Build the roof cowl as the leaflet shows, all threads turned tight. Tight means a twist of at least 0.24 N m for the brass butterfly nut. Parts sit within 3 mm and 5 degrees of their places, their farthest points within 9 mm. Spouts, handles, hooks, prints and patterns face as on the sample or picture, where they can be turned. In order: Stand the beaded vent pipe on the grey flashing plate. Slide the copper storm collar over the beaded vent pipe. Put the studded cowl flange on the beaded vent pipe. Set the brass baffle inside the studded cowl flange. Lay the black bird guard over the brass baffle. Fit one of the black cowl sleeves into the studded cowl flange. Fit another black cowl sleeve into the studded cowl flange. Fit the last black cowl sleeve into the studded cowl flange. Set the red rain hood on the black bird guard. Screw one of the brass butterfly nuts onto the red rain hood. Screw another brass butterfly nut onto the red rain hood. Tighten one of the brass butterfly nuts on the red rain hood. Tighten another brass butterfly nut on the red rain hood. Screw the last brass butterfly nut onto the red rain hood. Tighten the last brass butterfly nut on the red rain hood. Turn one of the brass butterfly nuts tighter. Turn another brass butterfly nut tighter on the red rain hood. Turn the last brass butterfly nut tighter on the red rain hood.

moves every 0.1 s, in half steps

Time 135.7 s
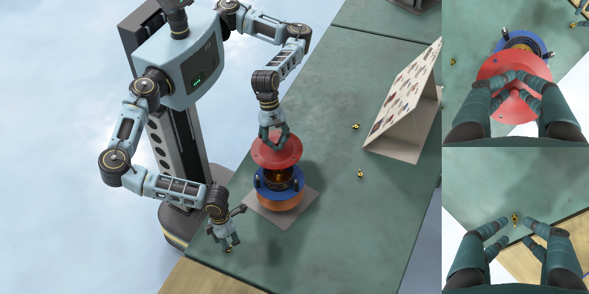C547 R459855471500600500553500415022t518481631i519519631m481519631r481481631e388782494 L504818534508594467403501477000t519508631i519494630m481483631r481513631e529783622

hold
L501498494
L500498482498500500500
L500498460
L498498441498502502500
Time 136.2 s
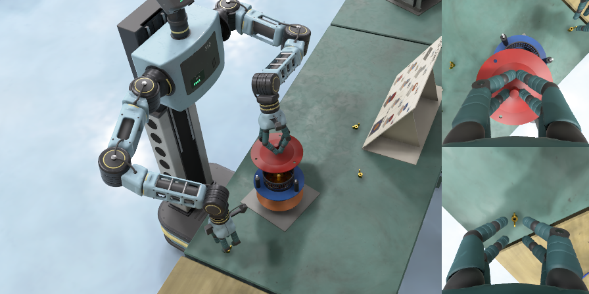C547 R459855471500600500553500415022t518481631i519519631m481519631r481481631e388782494 L505818530508594467403501477000t519508631i519494630m481483631r481513631e527783619

L499498430
L499498430
L500500444
L500500462
L500500480
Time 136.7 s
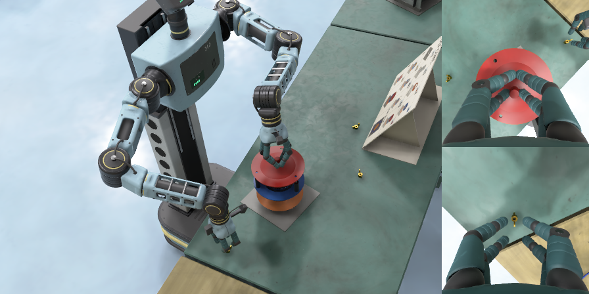C547 R459855471500600500553500415022t518481631i519519631m481519631r481481631e388782494 L505819517507594467402500478000t519508631i519494630m481483631r481513631e519781609

L499500494
L498502500
hold
L500504502
L500504504
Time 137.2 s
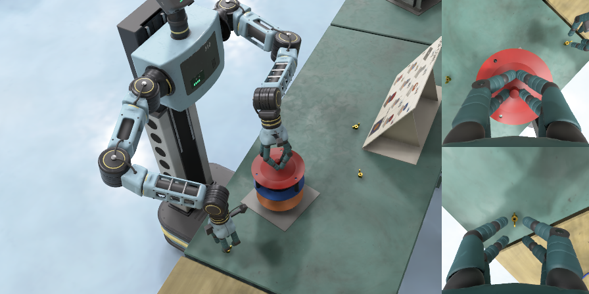C547 R459855471500600500553500415022t518481631i519519631m481519631r481481631e388782494 L504820516507594466402500478000t519508631i519494630m481483631r481513631e518781609

L500506504
L500510504
L500514504
L500518504
L500516504
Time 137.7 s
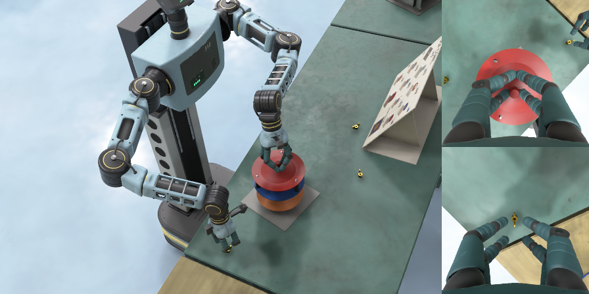C547 R459855471500600501553500415022t518481631i519519631m481519631r481481631e388782494 L505823516507594466402500478000t519508631i519494630m481483631r481513631e518782609

L500512504
hold
hold
L498500504
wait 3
R500506504 Lm500505499
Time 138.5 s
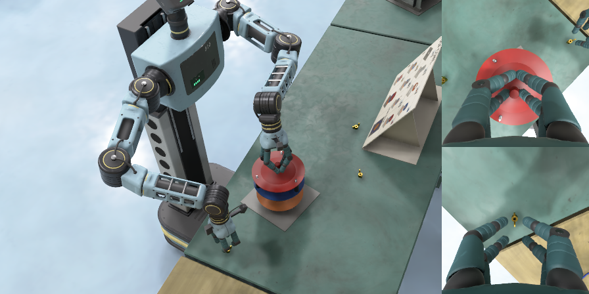C547 R459855471500600500553500415022t518481631i519519631m481519631r481481631e388782494 L504824516507594466402500478000t519508631i519494630m481483631r481513631e518783609

R500516504 L500498502t500502500i500499500m500503499r500498499
R501532506498498502500 Lt500509501i500490501m500498500r500505500
R501544506e514504497 L500496502t500514500i500484500m500495500r500509500
R501546506 L500486504t500512500i500485500m500494500r500509500
R500540504 L500474504t500504500i500494500m500499500r500502500
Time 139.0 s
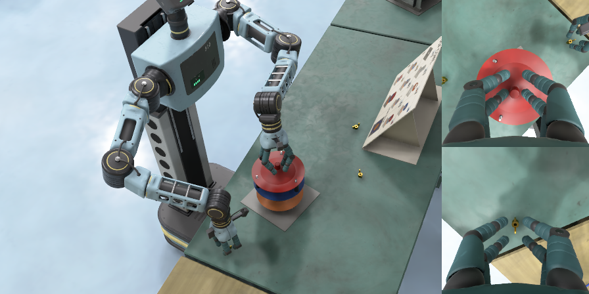C547 R459862472499600500554500416022t518481631i519519631m481519631r481481631e390783494 L505823516507594466402500478022t519520631i519482631m481480631r481520631e518783609

R500526502 L503452506500498500500t500499500
R500516502t500506500i500495500m500495500r500505500 L507436511500494500500
L520436524502484500500
Rt500506500i500495500m500495500r500505500 L530452537504476500500
Rt500506500i500495500m500495500r500505500 L549482553506464503500
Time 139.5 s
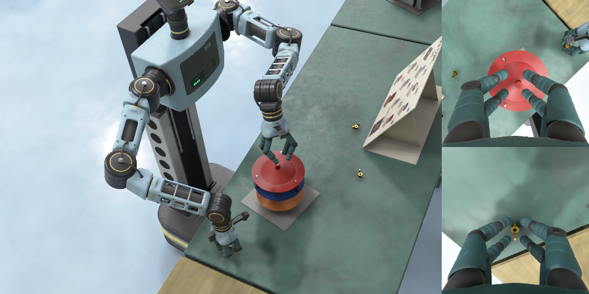C547 R459866471499600500554500416012t518487631i519515631m481515631r481485631e391784494 L507812519510594467404500471022t519519631i519481631m481481631r481519631e520777610

R500498504t500506500i500495500m500495500r500505500 L560510564508456503500
Rt500506500i500495500m500495500r500505500 L569530573510450505500e534524542
Rt500506500i500495500m500495500r500505500 L571540575510448505500
Ri500495500m500495500r500505500 L573546578510446505500
Rt500501500i500500499m500495500r500505500 L573546578510446505500
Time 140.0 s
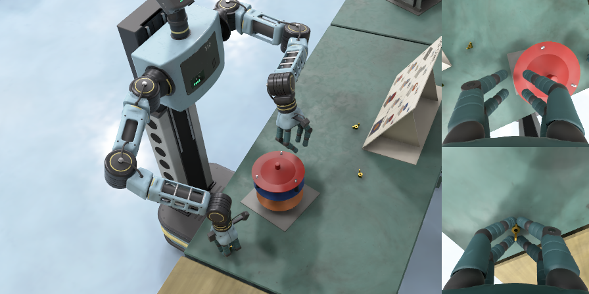C547 R459866472500600500554500416000t518494632i519510632m481509631r481492631e391785494 L522818534516596477420499440022t519519631i519481631m481481631r481519631e527781620

Rt500504498i500495498m500496498r500504498 L573546578509446507500
Rt500507496i500490495m500492495r500508495 L573546578507446507500
Rt500506497i500491496m500494496r500507496 L573546578507446509500
Ri500492497r500506497 L573546578507448509500
Rt500504498 L573546578505448509500
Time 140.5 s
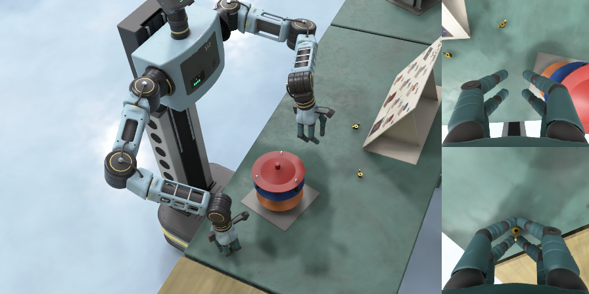C547 R459866472500600500554500416000t519496631i519509631m481508630r481493631e391785494 L537828550517598490450499413022t519519631i519481631m481481631r481519631e533786632

L573546578505448509500
L573546578503446508500
L573546578503446508500
L575546578503446510500
L575546578503448510500
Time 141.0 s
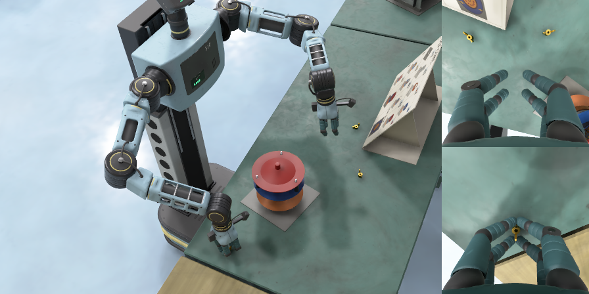C547 R459866472500600500554500416000t519495631i519509631m481508630r481493631e391785494 L553838566512599498488500401022t519519631i519481631m481481631r481519631e536791643

L575546578501448510500
L575546578499446508500
L575546578499446508500
L573544578499448508500
L569542573497450508500
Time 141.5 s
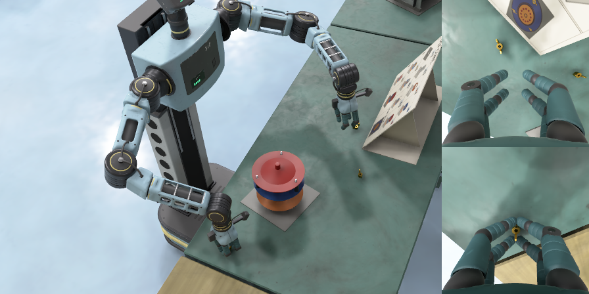C547 R459866472500600500554500416000t519495631i519509631m481508630r481493631e391785494 L569848583505600501527500404022t519519631i519481631m481481631r481519631e537794653

L562538567497454508500
L551532555497462506500
L536522542498474504500
L519514526498484502500
hold
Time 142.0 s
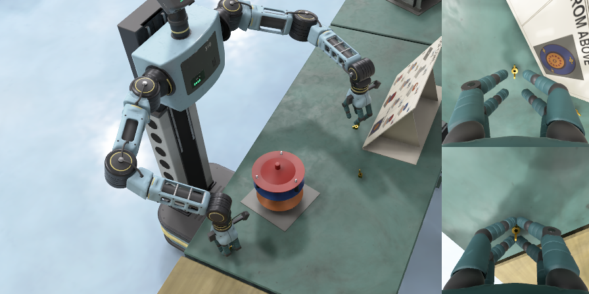C547 R459866472500600500554500416000t519495631i519509631m481508630r481493631e391785494 L579855593500600500551500414022t519519631i519481631m481481631r481519631e537796657

L502500504
hold
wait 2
L496506500
L496518500500502498500
L494534499
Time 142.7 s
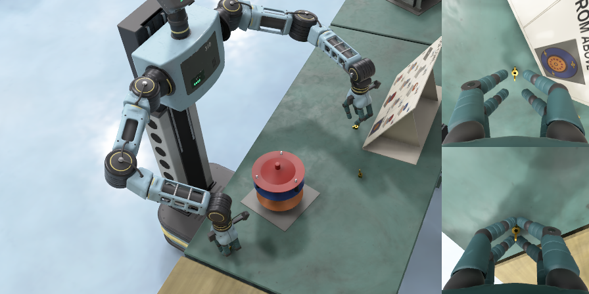C547 R459866472500600500554500416000t519495631i519509631m481508630r481493631e391785494 L580856593500600500552500414022t519519631i519481631m481481631r481519631e536796657

L494544499500504498500
L496546502
L496542502
L498528502500500500500
L498518502
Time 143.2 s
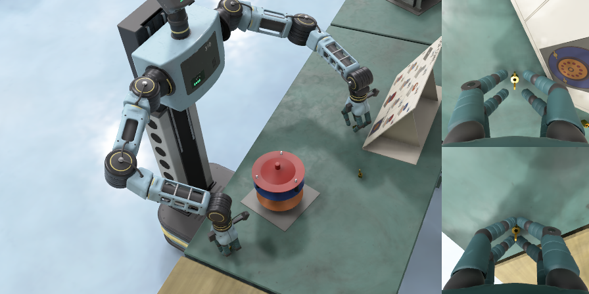C547 R459866472500600500554500416000t519495631i519509631m481508630r481493631e391785494 L579865593500600500550500414022t519519631i519481631m481481631r481519631e535799656

hold
hold
hold
Lt500495500i500505500m500504500r500496500
hold
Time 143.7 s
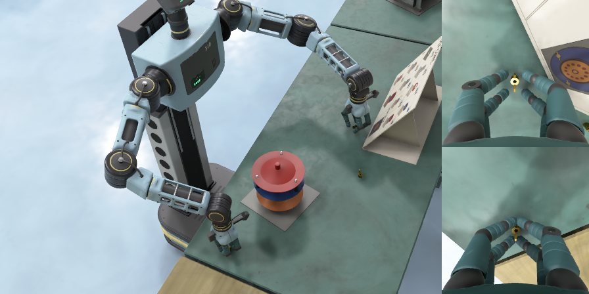C547 R459866472500600500554500416000t519495631i519509631m481508630r481493631e391785494 L579866593500600500550500414018t519517631i519483631m481482631r481517631e535800655

Lt500495500i500505500m500504500r500496500
Lt500495500i500505500m500504500r500496500
Lt500495500i500505500m500504500r500496500
Lt500495500i500505500m500504500r500496500
Lt500495500i500505500m500504500r500496500
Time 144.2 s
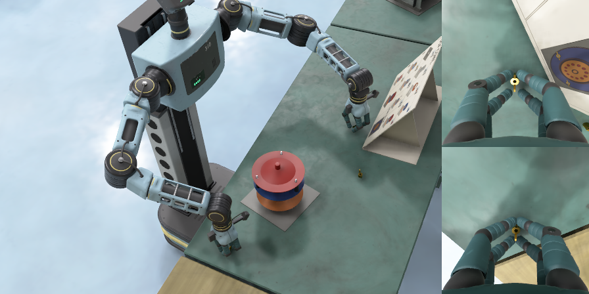C547 R459866472500600500554500416000t519495631i519509631m481508630r481493631e391785494 L579866593500600500550500414003t519509631i519490631m481488631r481512631e535800655

Lt500495500i500505500m500504500r500496500
Lt500499500i500501500m500504500r500496500
Lm500504500r500496500
Lt500501499i500500499m500504500r500496500
Lt500499499i500502499m500502500r500498500
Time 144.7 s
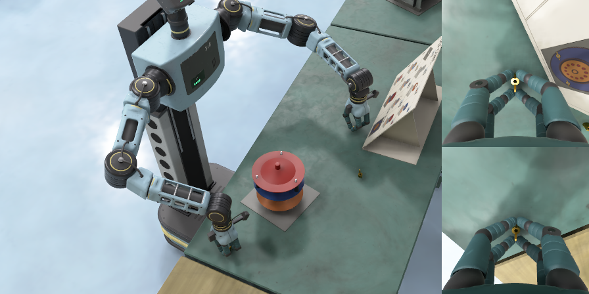C547 R459866472500600500554500416000t519495631i519509631m481508630r481493631e391785494 L579866593500600500550500414002t519508631i519490631m481493631r481507631e535800655

Lt500495498i500507497m500504498r500496498
Lt500494498i500509497m500505497r500495497
Ri500491496m500495498 Lt500495499i500507498m500504498r500496498
Lt500495498i500508497r500496498
hold
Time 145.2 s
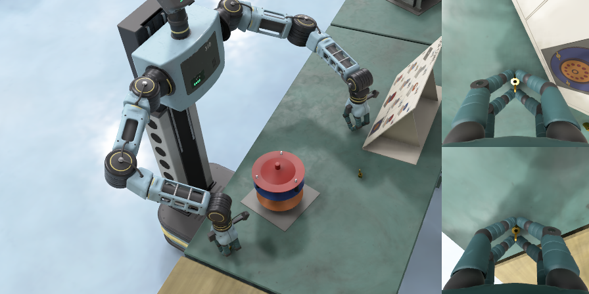C547 R459866472500600500554500416000t519495631i519509631m481508630r481493631e391785494 L579866593500600500550500414000t519507631i519491631m481494630r481505630e535800655

hold
R500488502 L498488502i500509496m500504498r500496498
R500474502 L496474502
R503452508500504500500 L492456497500494500500m500505498r500495498
R508434519500508500500 L483442490500488500500t500495498
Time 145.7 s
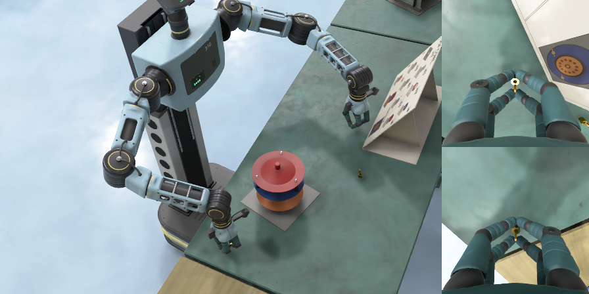C547 R460861472500600500553500415000t519495631i519509631m481508630r481493631e390784494 L578862593500600500552500414000t519507631i519492631m481494630r481505630e536798656

R521420534500514500500 L468436479500476500500
R531412549500522500500m500494498r500507497 L455436467500464500500i500509496
R542412565500528500500i500490495m500493497r500508496 L442446458500452500500t500494498i500510496m500506497r500494497
R549416575500534500500t500506498i500489495m501492497r501509496 L433454449500444500500
R550420583502538500500 L427460444500440502500
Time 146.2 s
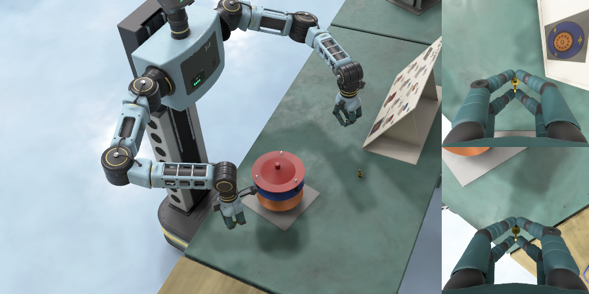C547 R468843484500600499536499407000t519495631i519508630m481508631r481493630e391780493 L568850584501600501575500434000t519507631i519492631m481495630r481505630e536796655

R552420586502538500500 L425462442500440502500t500494497
R552420584500538500500 L425462444500438502500e492508457
R554422586500538500500 L423462444500438500500
R556426586500538500500 L423462444500438500500
R554434586502540500500 L425462444500440500500
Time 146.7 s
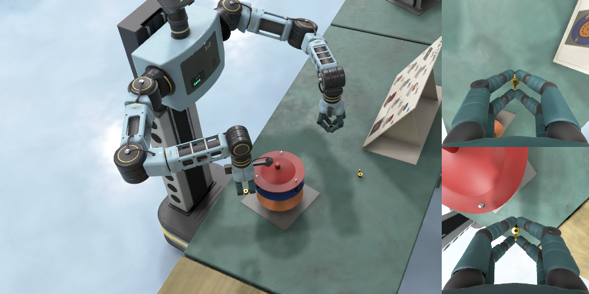C547 R479827502500600499508500400000t519495631i519508630m481508631r481493630e402777492 L552842571501600501597500474000t519507631i519492631m481495630r481505630e535797647

R550452579502536498500e568480503 L425462444498440500500e490500463
R543472571500532498500 L425462444498438502500e488492442
R531492553500524500500 L423460444500438502500e490474445
R518504536500516500500 L423460442500438502500e490462441
R508508519 L423462442500440500500e488458442
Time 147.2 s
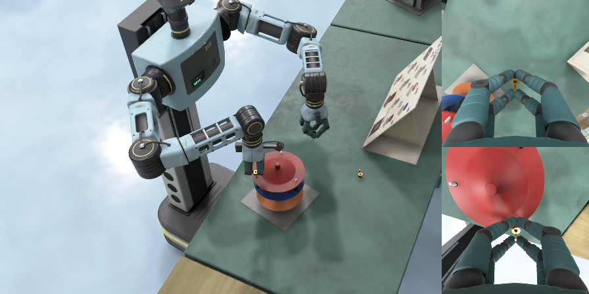C547 R487823514499600500489500401000t519495631i519508630m481508631r481493630e413774493 L536834559500600500598500519000t519507631i519492631m481494630r481505630e533793635

L423462442500440500500e484460442
L425460444500438500500e478464439
L425462446498438500500
L425464446498438500500
L425468446498440500500
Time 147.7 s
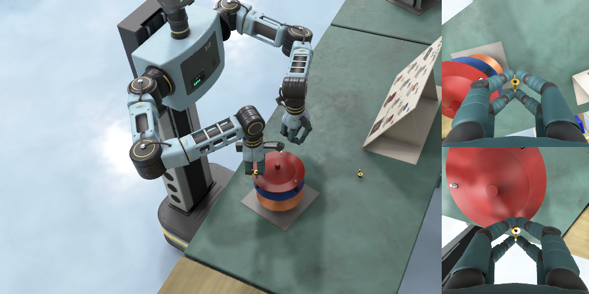C547 R487823514500600500488500401000t519495631i519508630m481508631r481493630e414774493 L520826546501600500580499560000t519507631i519492631m481494630r481505630e528786622

L431474449498444502500
L436484453498448502500
L451492465500460500500
L464500476500470500500i500511495
L481502488
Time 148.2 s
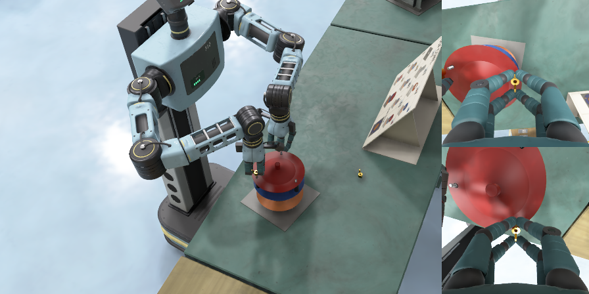C547 R487823514500600500488500401000t519495631i519508630m481508631r481493630e414774493 L508823537500600501557499582000t519507631i519492631m481494630r481505630e521784612

hold
hold
L500498504498500500500
hold
hold
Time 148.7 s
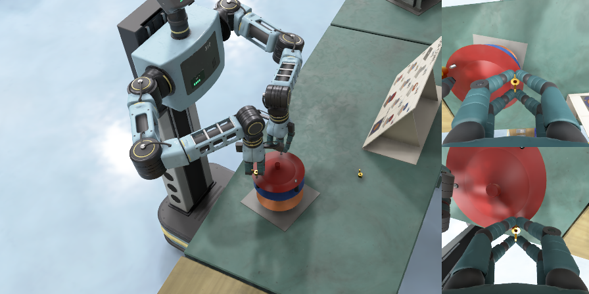C547 R487823514500600500488500401000t519495631i519508630m481508631r481493630e414774493 L508824537500600500555500583000t519507631i519492631m481495630r481505630e520785611

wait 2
R500498504500502500500
Rt499506497i501490496m501491496r501508496 L500500504
R502500504500504500500 L500502502500498500500
R502502504500506500500 L502506502
R502504504500506500500 L500508502
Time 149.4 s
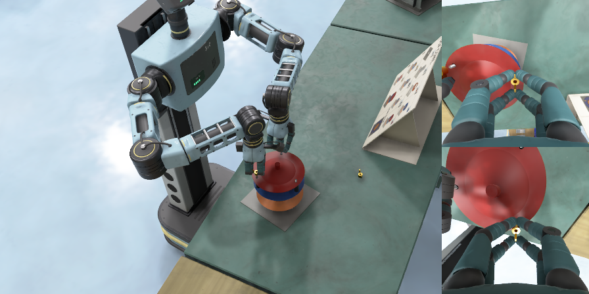C547 R487824515500600500486500401000t518496631i519509631m481507631r481493630e414775493 L508824537500600500555500584000t519507631i519492631m481495630r481505630e520785611

R500504504500506498500 L500512504
R500506504 L500512504
R500508504 L500512504
R500510504 L500512504
R500510502 L500512504
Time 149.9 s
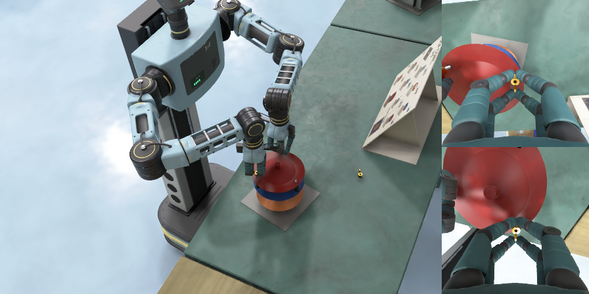C547 R488825515501600500483501401000t518496631i519509631m481507631r481493630e414775493 L508827537500600500555500584000t519507631i519492631m481495630r481505630e520786611

R500512502
R498512502 L498504504
R498510502
R498512502 L500502502
hold
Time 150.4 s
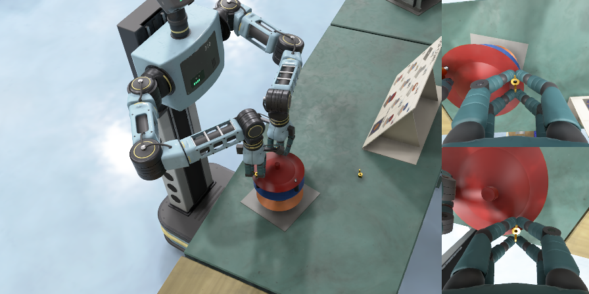C547 R488827515501600500483500401000t518496631i519508631m481507630r481493630e414776493 L508828537500600500555500584000t519507631i519492631m481495630r481505630e520787611

R500510502
Ri501490495m501493497r501508497
hold
L500502502
hold
hold
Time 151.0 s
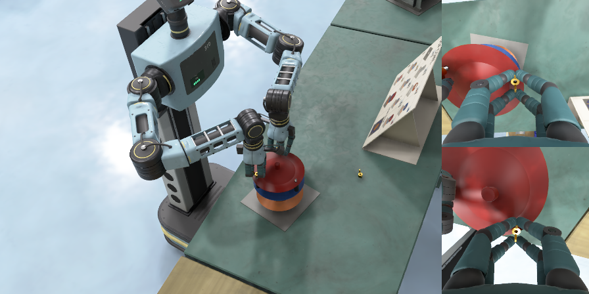C547 R488827515501600500483500401000t518496630i519508630m481507630r481493630e414776493 L508828537500600500555500584000t519507631i519492631m481495629r481505630e520787611

R500506502500542502500 L500502502500542500500
R500502500500584502500 L500502502500584500500
R500502500500616500500 L500502500500616500500
R498494500498628500500 L500500502500628500500
R498496500498630500500 L500500502498630500500
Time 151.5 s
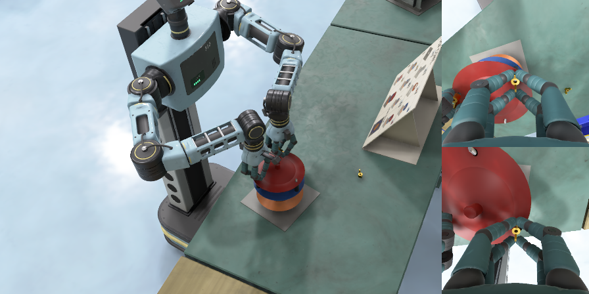C547 R488827514500600500433500426000t518496631i519508630m481508630r481493630e414776493 L508828537499600500591500542000t519506630i519492631m481494630r481506630e520785611

R498498500500630500500 L502502502498630500500
R500498500500630500500 L502502502498630500500
R498498500500630500500 L502502502500630500500
R498500500500630500500 L502502504500630498500
R498500502500630500500e498494498 L502502504498630498500
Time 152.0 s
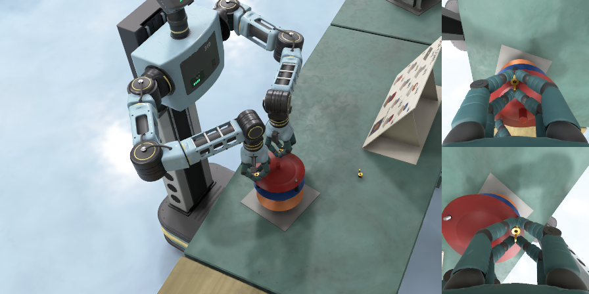C547 R487827514500600500401500513000t518496631i519508630m481508630r481493630e414777493 L508828537500600501586501449000t519506630i519491631m481494630r481504629e521783611

R498500500500630500500 L502502504498630500500
R496498502500628502500 L504500502500630500500
R496498502500628502500 L504500502500630500500
R496500502500630502500 L502502502500628500500
R498500502498630500500 L502502502498628500500
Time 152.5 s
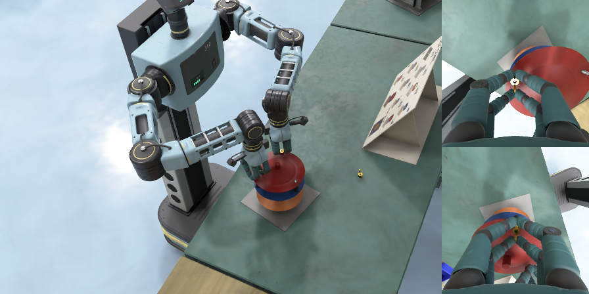C547 R487827514500600501453499588000t518496631i519508630m481508630r481493630e414777493 L508828537500600500508500400000t519506630i519491631m481494630r481504629e521781612

R498500502498630500500 L502502502500630500500
R498500504500630500500 L502502502500630500500
R498500504500630500500e500494498 L502502502500630502500
R500500504500630500500 L500502500500630502500t500495498i501512495
R500498504500622500500 L500502500500624502500
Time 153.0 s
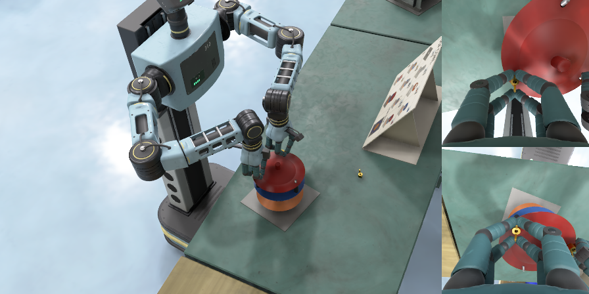C547 R486827515500600500546500589000t518496631i519508630m481508630r481493630e413776493 L508828537500600500423500436000t519506630i519491631m481494630r481504629e522779612

R500498502500586500500 L500502500500588500500
R498498502500546500500
hold
hold
R500500500
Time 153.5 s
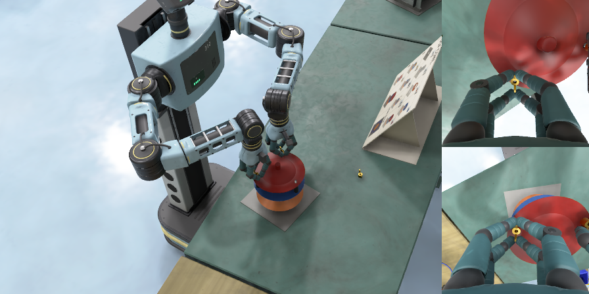C547 R486827515500600500576500565000t518496631i519508630m481508630r481493630e413776493 L508828537500600500405501470000t519506630i519491631m481494630r481504629e522779612

hold
R502498500t500503499i500495498m500496498r500505498 L500500500t500498500i501506498m500503499r500497499
R504496502t500501500i500499500m500501500r500499500 L504496500t500501500i500501500m500501500r500499500
R506490503t500498500i500502500m500502500r500498500 L506490499t500502500i500498500m500498500r500502500
R504482502t500496500i500504500m500504500r500496500 L504482500t500504500i500496500m500495500r500504500e498502500
R502476502t500491500i500507500m500507500r500493500 L502476500t500505500i500494500m500493500r500507500e496498496
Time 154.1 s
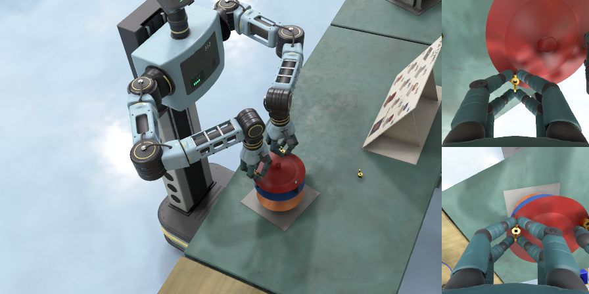C547 R487826515500600500576500565001t518494631i519511630m481510630r481490631e414776493 L509827537500600500405500470003t519509631i519490631m481492630r481507630e522779612

R500474504t500491500m500505500r500495500 L500474502t500505500i500496500m500492501r500508501
R498480504500484500500t500505500i500497501m500497501r500504501 L500478504500482500500t500496500i500505500m500502501r500503501
R498488504500452500500t500505500i500496500m500497500r500504500 L500488504500450500500t500495500i500506500m500503501r500502501
R500494504500424500500t500505500m500496500r500505500 L500494504500420500500
R500498502500410500500t500504500i500495500m500495500r500506500 L500498502498404500500t500495500i500506500m500505500r500501500
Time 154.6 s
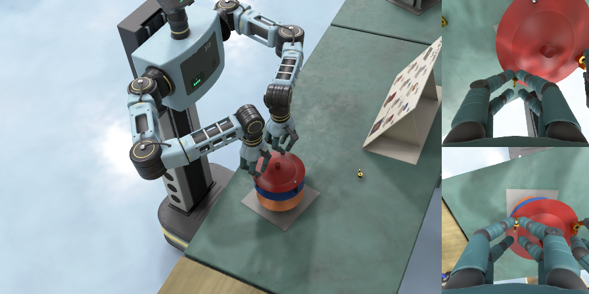C547 R487822515500600500560500580003t518493631i519512631m481511631r481490631e414775493 L509823537500600500414500448001t519508631i519491631m481490631r481513631e522778612

R500500502500406500500i500495500 L498498502498398500500m500505500
R500500502500404500500m500496500r500504500 L498500504500398500500t500499499i500503498m500503499r500497499
R500502504500402500500i500495500m500496500r500503500e500498500 L498504504500396500500t500496498i500507497m500505498r500492498
R500510504500402500500t500504498i500494498m500495498r500506497 L500510504500396500500
R500516504500404500500m500495498r500506497 L500516504500396500500
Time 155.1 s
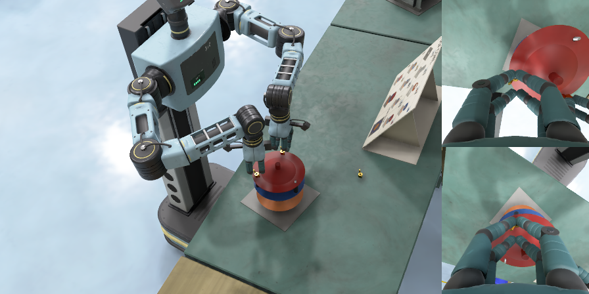C547 R487823515500600501493499600000t518495632i519508632m481507632r481494632e414775493 L509824537500600500474500404000t519506631i519494631m481495630r481509630e522778612

R500518504500404500500 L500518504500398500500
R500516502498442500500r500506497 L500516502500440500500
R498510502498510500500i500494497m500495497 L500510502500512500500
R498504502498572500500 L500506504500580500500t500497499
R498500504500606500500r500506498 L498502504500616500500
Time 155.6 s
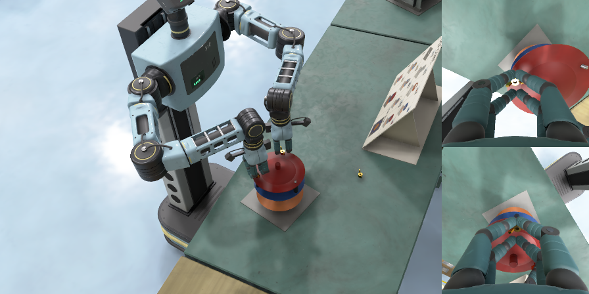C547 R487826515500600500471500596000t518495631i519508631m481507631r481495631e414777493 L509827537500600500496500400000t519506631i519494631m481495630r481508630e522780612

R500500504500618500500i500495498m500495498r500505498e502496500 L500500504500630500500e498498498
R500500504500622500500 L500498504500632500500i500505498
R500498502500622500500 L500498502498632500500
R500498502500622498500t500503498i500496498m500495498 L498498504498632500500t500494497i500510495m500507497r500492497
R500496502500574500500 L500496504500584500500i500511495m500508496
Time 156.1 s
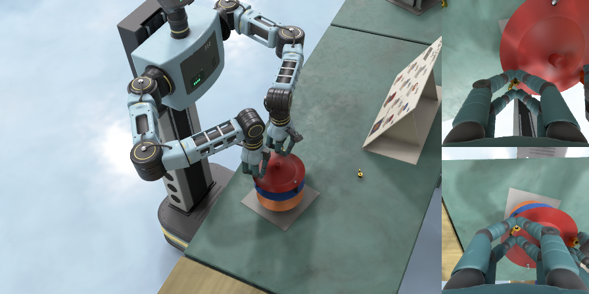C547 R487826515500600500556500583000t518495631i519508631m481507631r481495631e414776493 L509827537500600500416500446000t519506631i519494631m481495630r481508630e522779612

R500490504500492500500 L500490504500498500500
R500484504500418500500t500503499 L500484502500420500500t500494497i500511495
R500480504500376500500t500502499m500496498 L500480502500376500500i500510495m500507497r500494497
R500482502500362500500r500504498 L498482504500362500500i500511495r500493497
R500486502500358500500i500496498e504492500 L498486504500360500500e496506496
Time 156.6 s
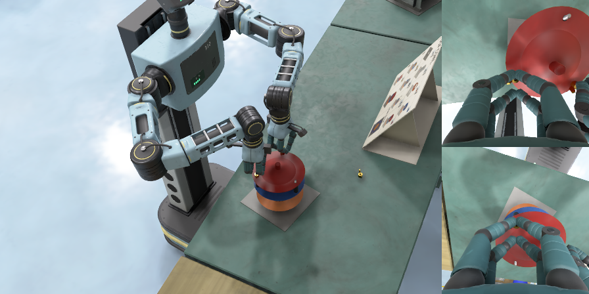C547 R487824515500600500513500599000t518495631i519508631m481508631r481495631e414776493 L509824537500600500446500416000t519506631i519494631m481496630r481508630e522778612

R500490502500358500500e502492500 L500492504500360500500
R500494504498358500500 L500496502500358500500
R500496504500358500500 L500498504500358500500
R500498504500358500500r500504498 L500498504500358498500t500497499i500506498m500503499r500498499
R500498502500360500500 L500498504500358498500i500505498m500502499
